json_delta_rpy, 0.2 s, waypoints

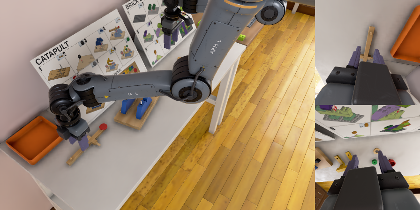R 400 -203 108, 0 0 -100, 0 -100 0, 60. L 428 399 54, 0 0 -100, 100 -5 0, 40. Base. Camera -43 705 782, 33 -59 -73, -87 -50 1

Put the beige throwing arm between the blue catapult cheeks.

{"right": {"position": {"x": 0.1, "y": 0.2, "z": 0.1}}, "left": {"position": {"x": 1.3, "y": 0.7, "z": -16.5}}}
